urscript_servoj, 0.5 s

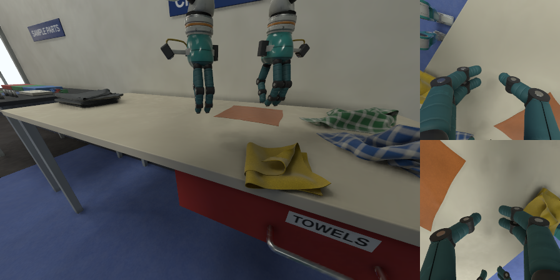R joints 114 53 -87 76 -78 83 35, 596 -161 909, 0 1 -100, -98 -20 0, 28, tips 0 -23 145, 12 22 147, -12 22 146. L joints 109 35 -73 74 -89 91 77, 562 24 898, 0 1 -100, 97 26 0, 28, tips 0 23 145, 12 -22 146, -12 -22 147. Torso joints 414. Base. Head 0 26. Camera 192 0 975, 90 0 -44, 0 -100 0
servoj([1.9910, 0.9286, -1.5126, 1.3282, -1.3596, 1.4495, 0.6124]) # right
rq_move(198) # right
set_thumb([0.000, -0.023, 0.145]) # right
set_index([0.012, 0.022, 0.147]) # right
set_middle([-0.012, 0.022, 0.146]) # right
servoj([1.9096, 0.6176, -1.2732, 1.2913, -1.5551, 1.5954, 1.3467]) # left
rq_move(198) # left
set_thumb([0.000, 0.023, 0.145]) # left
set_index([0.012, -0.022, 0.146]) # left
set_middle([-0.012, -0.022, 0.147]) # left
set_torso([0.414])
set_base([0.000, 0.000, 0.0000])
set_head([0.0004, 0.4510])

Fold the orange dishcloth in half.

servoj([1.9989, 0.7245, -1.5194, 1.0764, -1.3558, 1.4567, 0.7549]) # right
set_thumb([0.000, -0.024, 0.145]) # right
set_middle([-0.012, 0.022, 0.147]) # right
servoj([1.8926, 0.6536, -1.2750, 1.0274, -1.5636, 1.5879, 0.7921]) # left
set_thumb([0.000, 0.024, 0.146]) # left
set_index([0.012, -0.022, 0.147]) # left
set_middle([-0.012, -0.022, 0.146]) # left
